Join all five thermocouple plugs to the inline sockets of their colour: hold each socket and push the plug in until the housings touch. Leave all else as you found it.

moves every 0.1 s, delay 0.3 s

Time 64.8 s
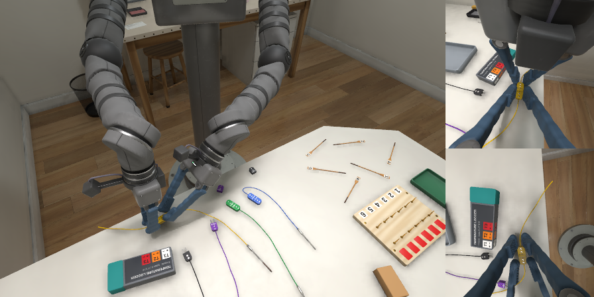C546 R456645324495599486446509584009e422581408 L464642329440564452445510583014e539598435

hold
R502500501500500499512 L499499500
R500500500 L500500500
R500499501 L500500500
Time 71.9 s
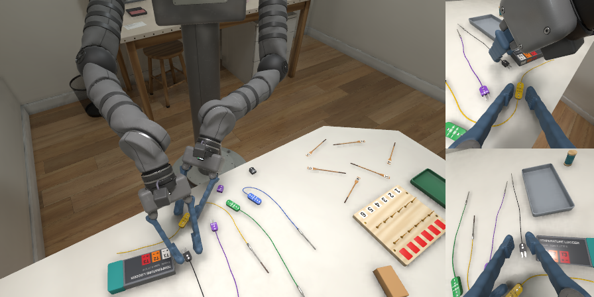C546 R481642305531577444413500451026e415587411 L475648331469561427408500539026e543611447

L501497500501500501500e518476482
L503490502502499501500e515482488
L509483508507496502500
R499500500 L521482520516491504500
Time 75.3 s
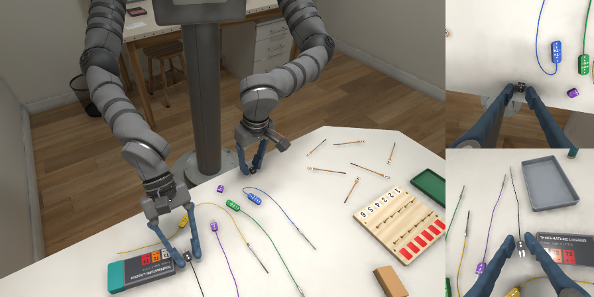C546 R480649305532576444413500451022e416589412 L520651372500600500415500448026e571592437

hold
hold
hold
hold
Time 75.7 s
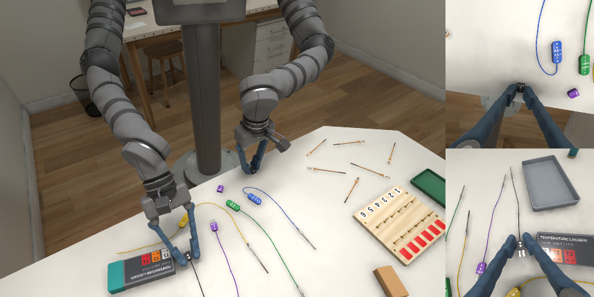C546 R480649305532577444413500451014e416589412 L520651372500600500415500448015e571592437

R501493501501501498500 L500494500499499502500
R504485505502502495500 L499486499498498504500
R512479513505505486500 L497477497495497512500
R520479521508507477500 L496474495492495519500
R526480527512509470500 L495474494490494525500
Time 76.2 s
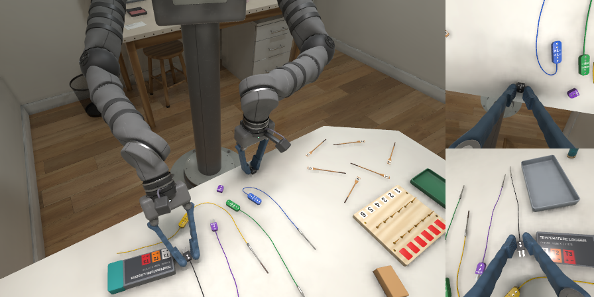C546 R480649305532577444413500451014e416589412 L520651372500600500415500447015e572592437

R529479530514510467500 L494473493489493528500
R530479531517509466500 L494472492488493530500
R530480531519509466500 L494472492489493530500e518524537
R530480532520507466500 L494472492489493531500
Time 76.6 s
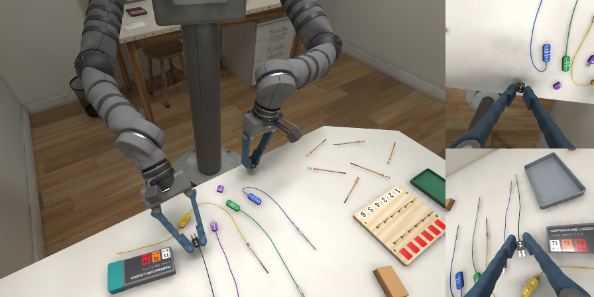C546 R486642311545572447412525459014e410593415 L518642371481598491420479444015e580593443

R530480532522506467500 L494472492490494531500
R529480532523505469500 L495472492490494531500
R530480532525503470500 L494472492490495532500
R530480532526502471500 L494472492491495532500
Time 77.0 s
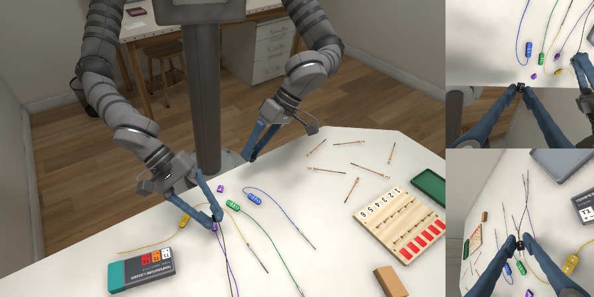C546 R496634322567560455427566479014e406599420 L516632368449583476439445443015e587601455

R529480531527500472500 L495473492492496531500e483527524
R526482529526499475500 L495474493493496529500
R523483526524498478500 L496477494494497527500
R520486523521498482500 L497481494495498523500
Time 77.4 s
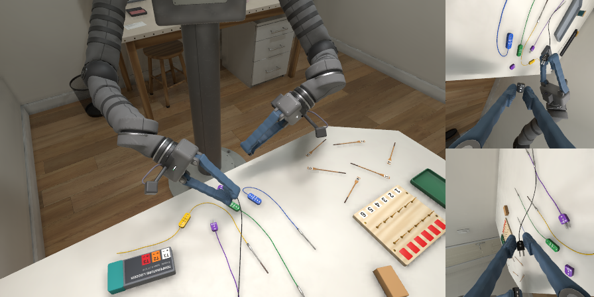C546 R507627334584543467457590506014e407605425 L514622365424555464468421447015e587609466

R516488519517497486500 L498486493495499519500
R511491515512498490500 L500492492497499513500
R505494510507498494500 L502498492498499508500
L502501494
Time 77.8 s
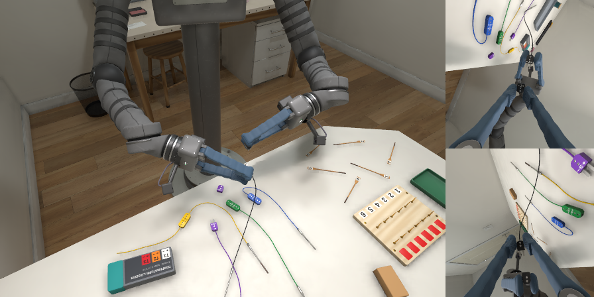C546 R516621343594526478483592534014e411609428 L512614363413524458498412453015e580616471

hold
hold
L500500500
hold
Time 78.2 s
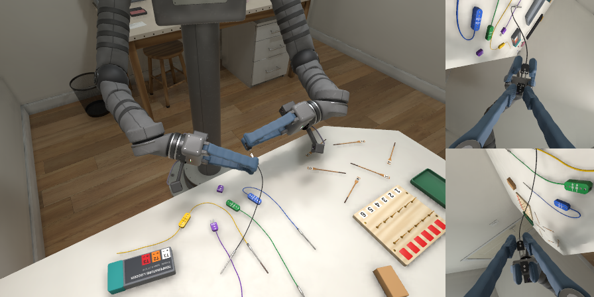C546 R518618347597519483490589544014e412610430 L513612360411512456510411456015e575618471

hold
hold
hold
R500500501
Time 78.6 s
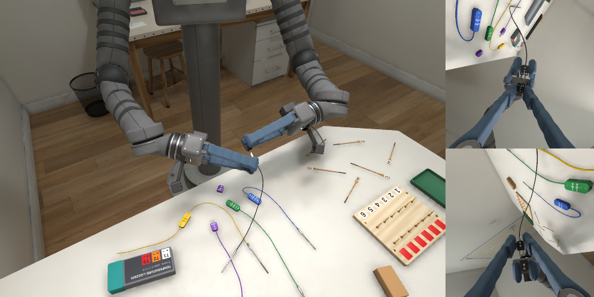C546 R518618347597519483490589544014e412610430 L513612360411512456510411456015e575618471

R500500503501500500500
R499500505502499500500
R499500505
R499499504
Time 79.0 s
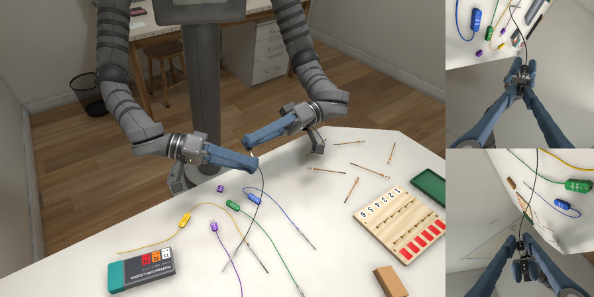C546 R519618347597519483490589544014e412610430 L513612360411512456510411456015e575618471

R499498503
R498498503
R498498503
R498498503
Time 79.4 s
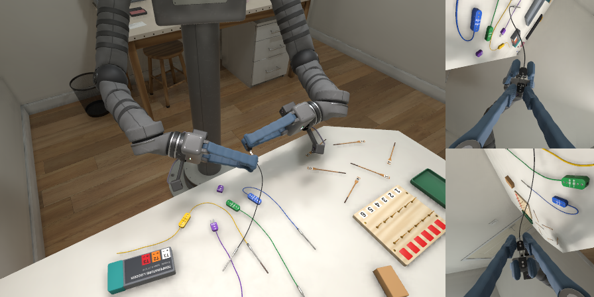C546 R518618349597519484490588546014e411610430 L513612360411512456510411456015e575618471

hold
R499499502
hold
hold
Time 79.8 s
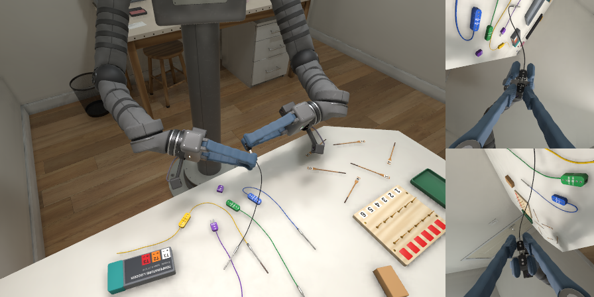C546 R518618350597519484490588546014e410611431 L513612360411512457510411456015e575618471

hold
R499499502 L502502498
R498497504 L503502497
R497496505 L504503496
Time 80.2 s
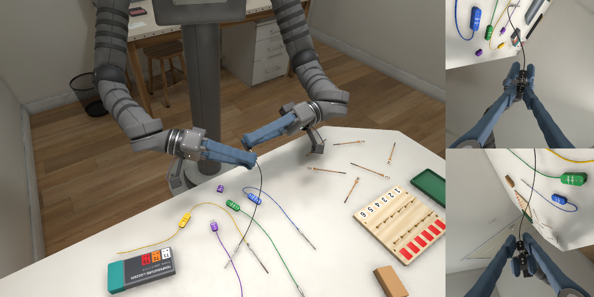C546 R518617350597519484490588546014e410611431 L513612360411512457510411456015e575618471

R497496506500499500500 L504503497
R497496506
R497495507 L504503497
hold
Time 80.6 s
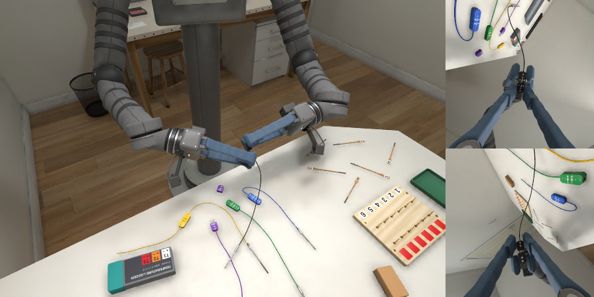C546 R517617351597520483490588546014e409611431 L513612360410511457510411456015e575618470

hold
R501498503 L502502498
R501499502 L500501498
hold
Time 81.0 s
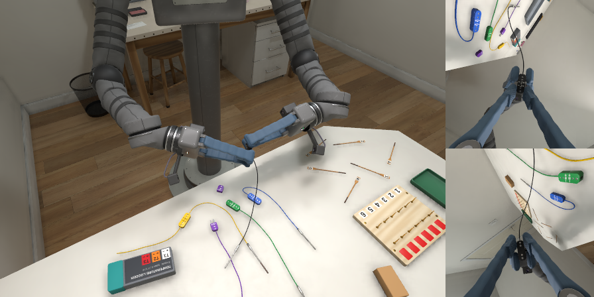C546 R516617351597520483490588546014e407611432 L513612360410511457510411456015e575618470

R501499502 L499501499
hold
L500501499
hold
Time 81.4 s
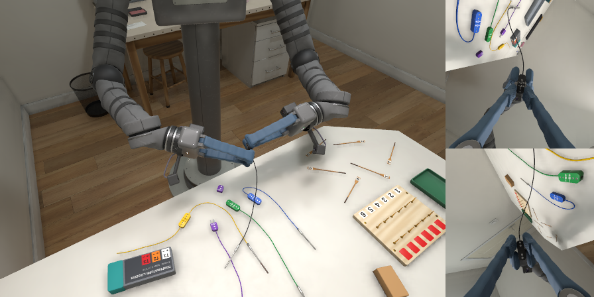C546 R516617352597520484490588546014e407611432 L513612360411512457510411456015e575618470

hold
L499500500
L498499501
hold
R501500501
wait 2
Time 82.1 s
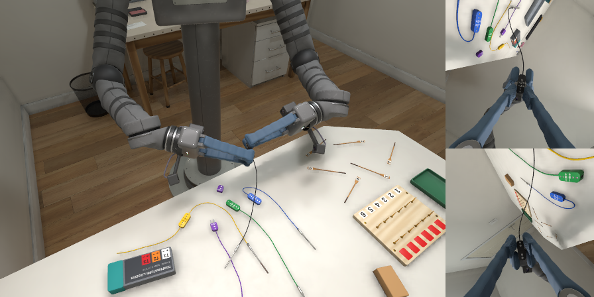C546 R516616352597519484490588546014e407611432 L513612360411512456510411456015e576618471

L498499500
L497499501
R502501500
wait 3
R500500500500500500500
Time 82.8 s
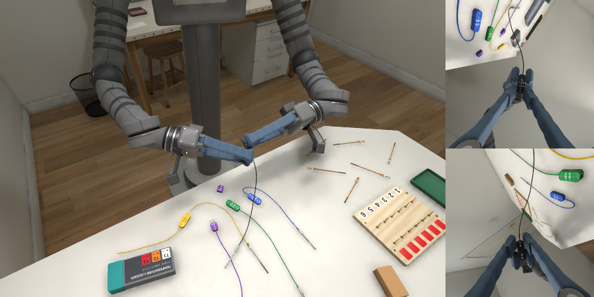C546 R516616352597519485490588546014e407611432 L513612360411512456510411456015e576618471

hold
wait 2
R500500500
hold
L499499500
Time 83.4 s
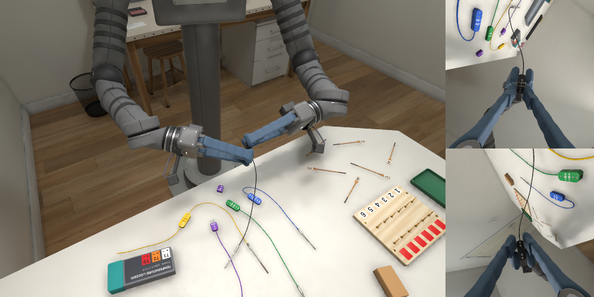C546 R516616352597519485490588546014e407611432 L513612360411512456510411456015e576618471

hold
hold
R501500500500500500512
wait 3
R497502496 L501503501501500497500
R493505489499501501500 L502507502502500493500
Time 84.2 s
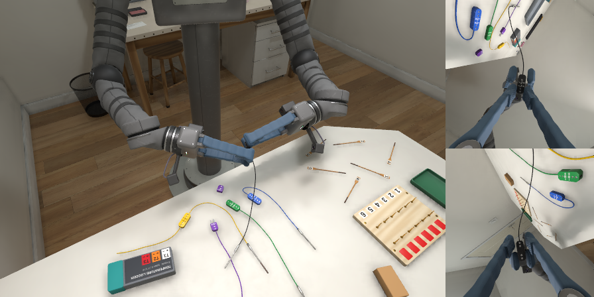C546 R516616352597519485490588546026e407611432 L513612360411512456510411456015e576618471

R489510482497501505500 L503514505505501485500
R486513479493500511500 L505522508509502475500
R485516479488500519500 L507529511512502467500
R485518480484499526500 L509534512513503462500e529468478
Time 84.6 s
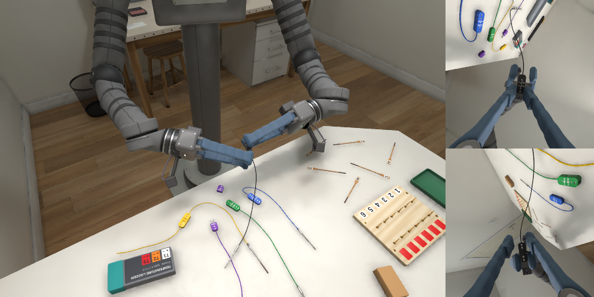C546 R515617350597520484489589545026e408611431 L513613361412517457505411455015e577618471

R485520481482497532500 L510536513514503461500e520468472
R484521480481495535500 L511536513514504461500e510467466
R483521480482493537500 L512534513515504461500e502468462
R483522480483491538500 L511532512515504463500
